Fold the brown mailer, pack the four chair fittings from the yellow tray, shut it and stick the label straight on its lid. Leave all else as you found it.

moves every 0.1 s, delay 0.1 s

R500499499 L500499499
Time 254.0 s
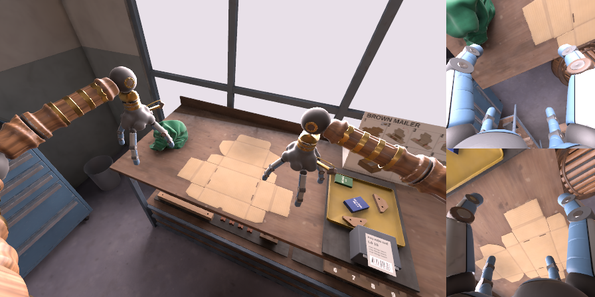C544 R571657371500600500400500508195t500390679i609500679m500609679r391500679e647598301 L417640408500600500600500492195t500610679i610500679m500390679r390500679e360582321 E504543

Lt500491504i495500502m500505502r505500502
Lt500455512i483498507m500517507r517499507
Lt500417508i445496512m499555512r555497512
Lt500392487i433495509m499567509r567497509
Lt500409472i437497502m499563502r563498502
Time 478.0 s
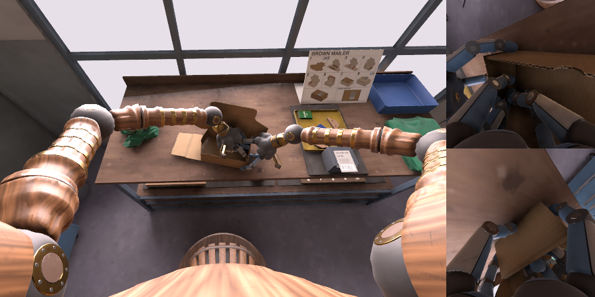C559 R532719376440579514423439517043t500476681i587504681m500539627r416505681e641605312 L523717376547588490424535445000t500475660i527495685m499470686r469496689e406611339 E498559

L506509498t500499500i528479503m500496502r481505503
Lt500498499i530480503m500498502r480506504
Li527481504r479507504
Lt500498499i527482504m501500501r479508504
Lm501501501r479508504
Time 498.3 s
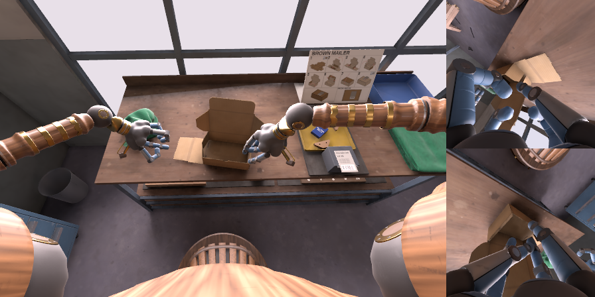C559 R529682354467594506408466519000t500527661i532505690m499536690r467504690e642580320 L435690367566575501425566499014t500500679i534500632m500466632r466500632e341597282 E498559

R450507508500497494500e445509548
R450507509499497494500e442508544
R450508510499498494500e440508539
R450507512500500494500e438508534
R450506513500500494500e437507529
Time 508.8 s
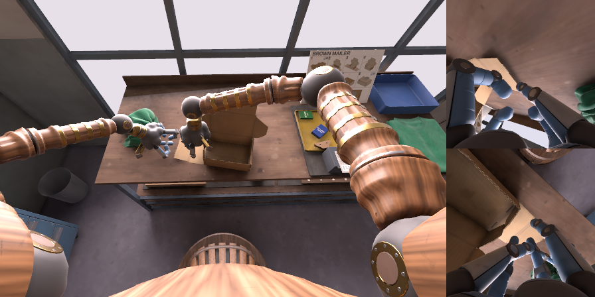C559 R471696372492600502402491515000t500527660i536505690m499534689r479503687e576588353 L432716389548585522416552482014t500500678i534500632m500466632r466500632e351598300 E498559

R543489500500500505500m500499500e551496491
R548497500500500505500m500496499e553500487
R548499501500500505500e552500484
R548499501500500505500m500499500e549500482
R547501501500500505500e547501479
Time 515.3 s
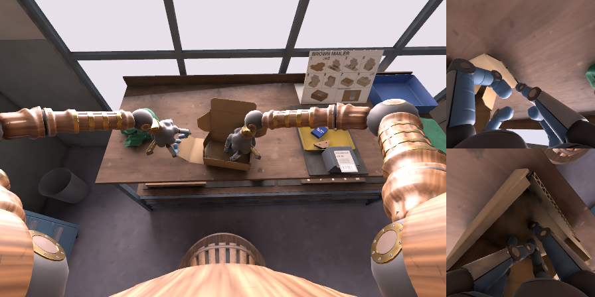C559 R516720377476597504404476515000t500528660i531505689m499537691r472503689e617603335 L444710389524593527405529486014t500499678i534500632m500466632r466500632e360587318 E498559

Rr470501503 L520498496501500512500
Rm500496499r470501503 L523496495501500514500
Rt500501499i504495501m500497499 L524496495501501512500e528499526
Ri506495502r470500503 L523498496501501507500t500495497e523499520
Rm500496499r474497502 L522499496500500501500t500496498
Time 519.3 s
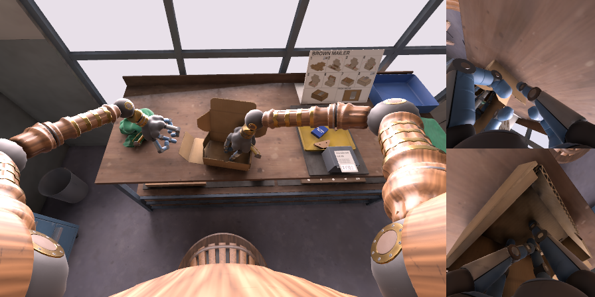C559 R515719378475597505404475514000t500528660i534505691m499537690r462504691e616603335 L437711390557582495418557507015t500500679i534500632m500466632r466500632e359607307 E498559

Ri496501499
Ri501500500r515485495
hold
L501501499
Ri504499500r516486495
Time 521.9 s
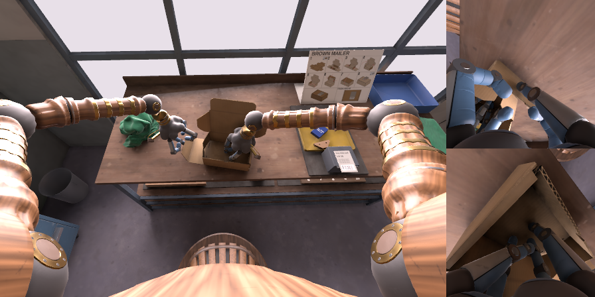C559 R515720378475597506404475515000t500528660i529508689m499537690r475501689e616604334 L451715387532595495407533516015t500500679i534500632m500466632r466500632e370595325 E498559

Ri509489502r496500501 L505519499e510512504
Rr495500501 L505517499
Ri510488503r491501502 L505511499499500495500
Ri512488503r489501502 L504505499499500491500
Ri512487503r488501502 L504502499499500492500
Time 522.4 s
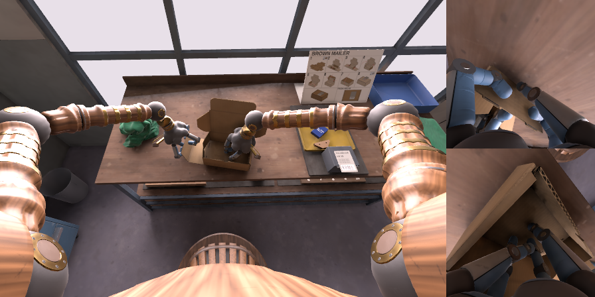C559 R515720378475597505405475515000t500528660i529508689m499537690r476501688e616603334 L454723387537593494409538516015t500500679i534500632m500466632r466500632e371603322 E498559

Rr487502502 L507502498499500495500
Ri512486503r486503502
Ri510486502r485503502 L505502499500500499500
Ri512486502r484504502 Lt500500499
Ri515485503r483504502
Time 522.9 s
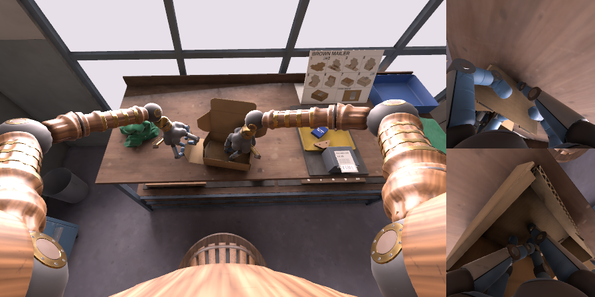C559 R516720378475597505404475516000t500528660i527507689m499537690r476501688e616604335 L455723387543590493411543515016t500501679i534500632m500466632r466500632e371605321 E498559

Ri516485503r482505502 Lt500499499
Ri517484503r481505501 L505502499500500501500
Ri518484503r480506501 L506500498500500502500
Ri517484502r478506501 L508496498501501505500t500498499
Ri518483502r478505502 L509491498501501508500
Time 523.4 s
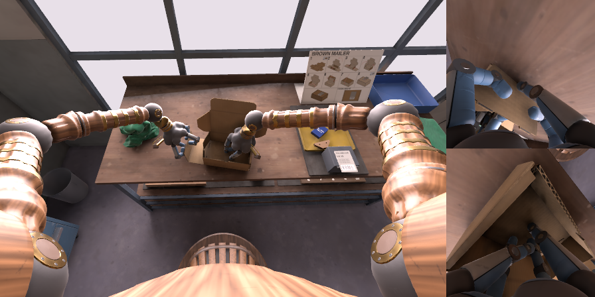C559 R516720378475597505405475516000t500528660i527507689m499537690r468505688e616604335 L455723387541591493410541515017t500502679i534500632m500466632r466500632e372603323 E498559

L509486498502500510500t500496498e510471521
Ri521484503r485500503 L510483498502500511500e513468523
Ri523484503r486500504 L512482497502500513500e519466526
Rr487499504 L514481497502500515500t500493497
Ri525484502r488499504 L516481497502501515500t500492496
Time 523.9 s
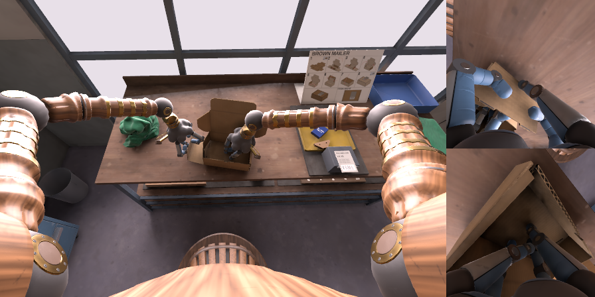C559 R515720378475597504405474516000t500528660i526506689m499537690r465507687e617604334 L458715386520598497403520516020t500506681i534500632m500466632r466500632e380585335 E498559

Rr488498504 L517483497502501514500t500490495
Ri525484502r489497503 L518486496502500514500t500489494
Ri521484501 L518487497502500513500t500487493m501500500
Ri522484502r481496504 L518489497501500511500t500485492e535486518
Ri523484502r481496504 L513491498501500508500t500488493
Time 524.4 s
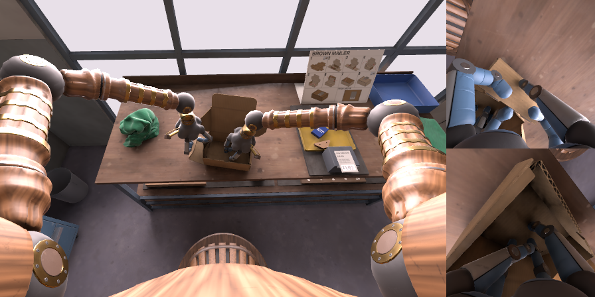C559 R515720378475597506405474516000t500528660i532504687m499537690r467506688e617604334 L465707385495600502402495516015t500500679i534500632m500465632r466500632e396574345 E498559

Ri520486503r483495504 L498491501499501499500
Ri518487504r486494503 L483490503498501490500m499500500
Rr488493503 L475490504497500486500t500499499
Ri517488505r488492502 L475491504497500485500t500501500
Ri517489505r488491502 L475490504497500484500t500502501e457510471
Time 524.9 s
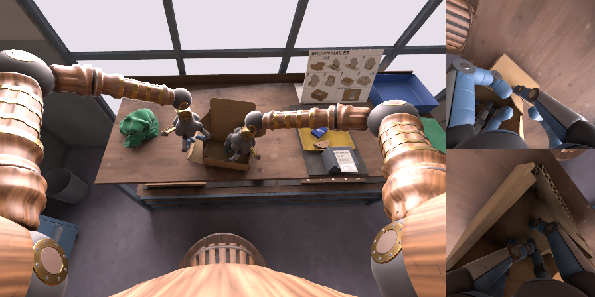C559 R515720378475597506405474515000t500528660i535502687m499537690r468507690e617604334 L459702386506600499402506517007t500492674i534500632m500465632r466500632e380574337 E498559

Ri516490505 L475489504497500483500t500505503e458516467
Ri517491504r489491502 L475490504497500482500t500506504e461521465
Ri517492504r490491502 L477491504497500483500t500506504
Ri516493504r491490502 L487495503498500490500
L496499501
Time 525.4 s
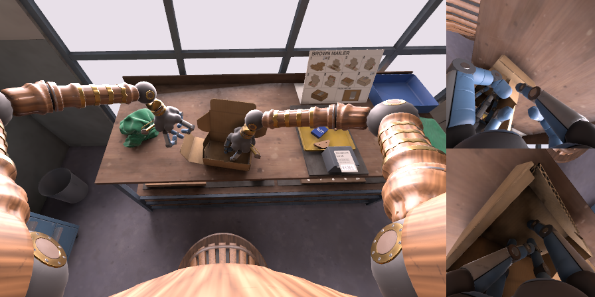C559 R515719378475597504404474515000t500528660i532501688m499537690r465506690e617603335 L447696388536593494408536516015t500499679i534500632m500465632r466500632e362583322 E498559

Ri515495503r492490502
Ri520495503r493489501
Ri520496503 L500504500500500499500
Ri519497503r490488502 L495520501500500496500
Ri518497503r493488501 L490536502499499492500e502539489
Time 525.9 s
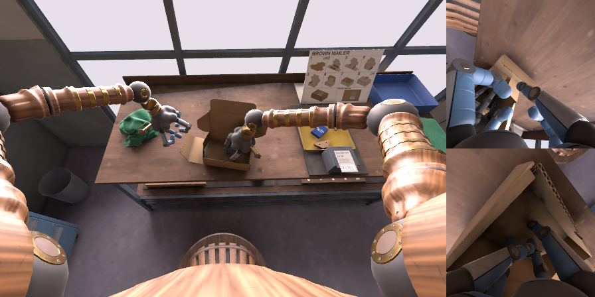C559 R515719378475597503404474514000t500528660i531502689m499537690r466506690e616603335 L446698388538592494409539516015t500500679i534500632m500465632r466500632e362587320 E498559

Ri518498503r494487501 L489543501498499491500e505545487
Ri517499503 L491537501499500493500e507538489
Rr495487501 L503513499501500501500
Ri517500503r495486501 L514491497502499509500
Ri517501503 L521485496503500513500
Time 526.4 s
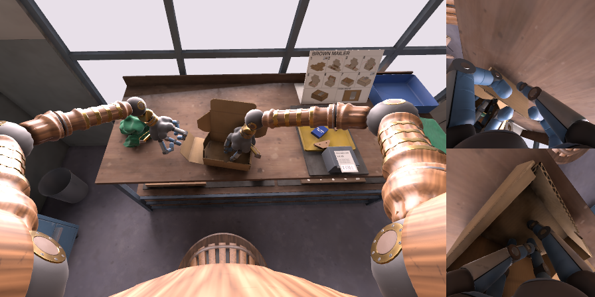C559 R516719378475597503404475514000t500528660i532502689m499537690r466506690e617603335 L445713388545589493412546515015t500500679i534500632m500465632r466500632e365597318 E498559

Ri517502503r496485501 L521493497502500512500
L515508498501500507500e517491519
Ri516502503r497484501 L509522499500500503500e515509510
Ri515502503r493484501 L506527499e514517506
Ri515502503r494484501 L507525498500500499500
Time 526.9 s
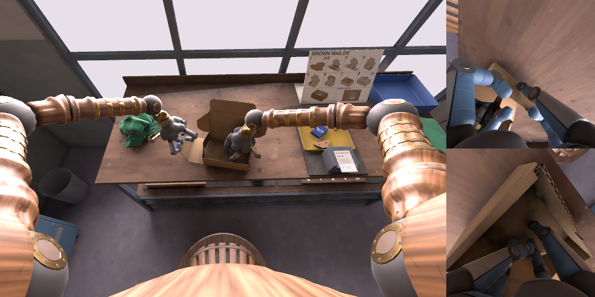C559 R515719378475597503404474514000t500528660i532504690m499537690r467505690e616603335 L451716387532595495407532516015t500500679i534500632m500465632r466500632e371594326 E498559

Rr495484500 L506515499500500495500
Rr495484500 L506506499499500491500
Ri512501502r493484500 L506501499499500492500
Ri510501502r495483500 L507501498499500495500
L506501499500500497500
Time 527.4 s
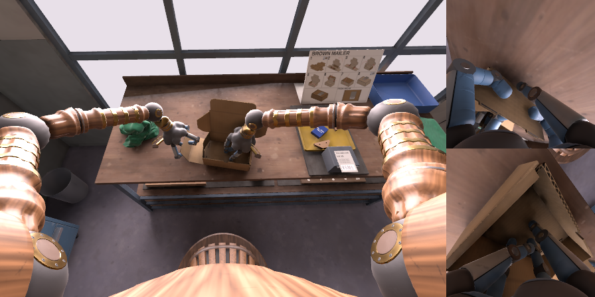C559 R515719378475597504404474514000t500528660i533505690m499537690r466504690e616603335 L455722387542591493411542515016t500501680i534500632m500465632r466500632e371603322 E498559

Ri511501502r497484500 L505501499
Ri509501501 Lt500497498
Rr498484500 Lt500497498
Ri513501502 Lt500497498
hold
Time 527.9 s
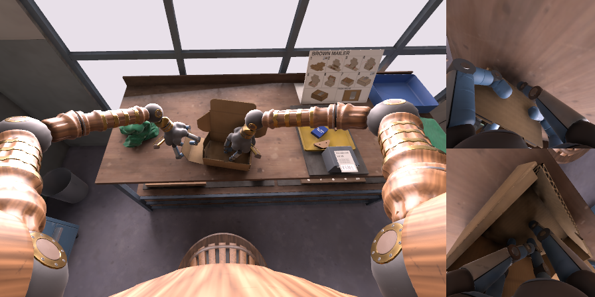C559 R515719378475597504404474514000t500528660i534506690m499537690r466504690e616603335 L456722387543590493411544515016t500501679i534500632m500465632r466500632e371604322 E498559

Ri512501502r499484500 Lt500498499
Rr500484500 L501500499500500501500t500498499
Ri511500501 L502499499500500503500
L504496499500500505500
L505492500501500508500e508479516
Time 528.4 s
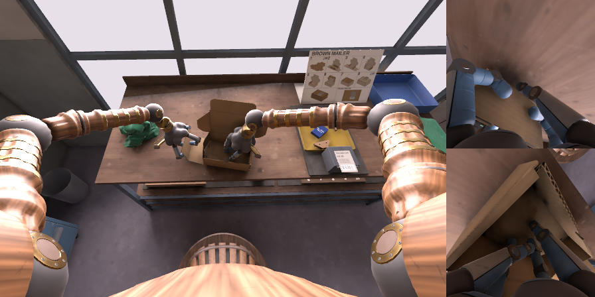C559 R515719378475597504404474514000t500528660i534506690m499537690r467504690e616603335 L457722386541591493410541515015t500499678i534500632m500465632r466500632e372602324 E498559

L506488500502500510500e511471521
L506485499502500511500e513468522
L508483498502500513500t500499500
Rr500483499 L510482498502500515500
Ri509500502 L512482498502500515500
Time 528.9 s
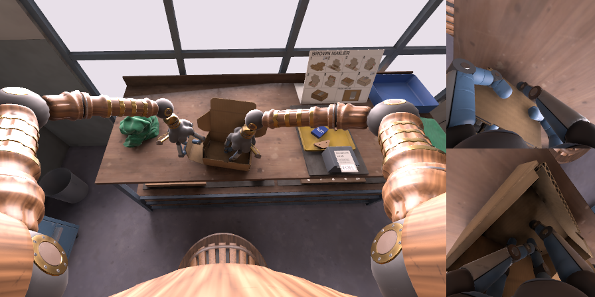C559 R515719378475597504404474514000t500528660i535506690m499537690r467504690e616603335 L459715386521598497404521516017t500502680i534500632m500465632r466500632e380584336 E498559

L513483498502500514500
Ri508500502 L514486498502500514500t500498499e536476523
Ri507499502 L515488498502500514500e538481521
Ri507499501r501483499 L514490498501501513500e536489517
Ri508499501 L510492498500501509500t500499499e527492512
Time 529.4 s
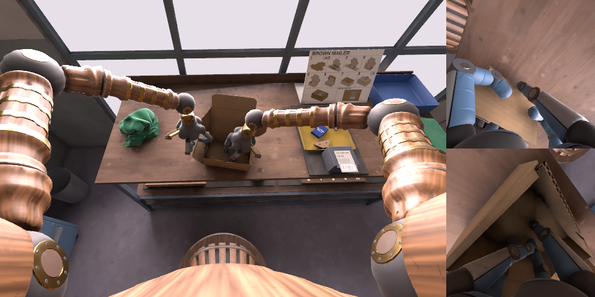C559 R515719378475597504404474514000t500528660i534506690m499537690r467504690e616603335 L465708385495600502401495516017t500502680i534500632m500465632r466500632e397572346 E498559

Ri502499500 L497491500499500500500
Ri499499500r501484500 L483489503498500491500t500498498
Ri507499501 L474488504497500486500t500496497
Ri499499499 L473490503497500485500
Ri508499501r500483499 L474490504497500484500e455510471
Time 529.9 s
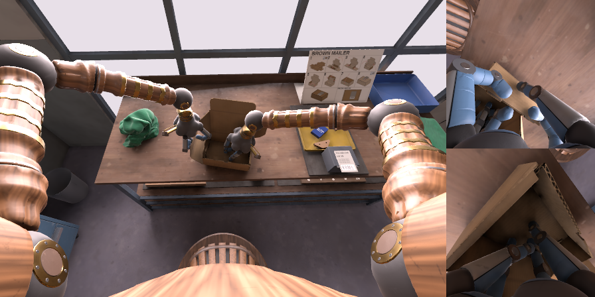C559 R515719378475597505404474514000t500528660i533506690m499537690r467504690e616603334 L459702386505600499402505517014t500499678i534500632m500465632r466500632e382571339 E498559

Rr502483499 L475490505497500482500t500501501e455515467
Ri509499501r502483499e491507503 L475490504497500481500
Ri509499500r500483499 L476491504497500483500
Rr503483498 L485494503498500489500
Rr502484498
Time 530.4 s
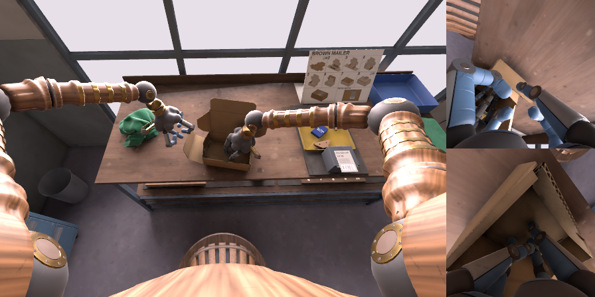C559 R515719378475597505404474514000t500528660i533506690m499537690r467502690e616602335 L447696388535593494408536516015t500500678i534500632m500465632r466500632e363580322 E498559

Ri507499500r501485499
Ri506499500
L501502499500500499500
Ri504498501 L497511496499500494500
Ri502498501r499486499 L494521492498500489500
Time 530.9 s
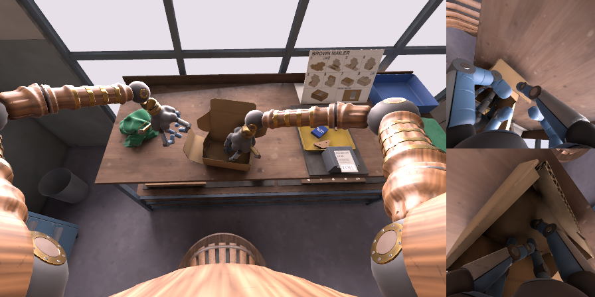C559 R515719378475597506404474514000t500528660i538506688m499537690r469502689e616602335 L447697388539592494409539516015t500500678i534500632m500465632r466500632e361585320 E498559

Ri501498501 L493527490498500486500e493546475
Rr500486500 L494528490498500485500e498547476
Ri501498502r500486500 L496529492498500485500e504548477
Ri500498502r501487500 L499530492498500486500e510548481
Ri500498502 L505532493498500489500e515542488
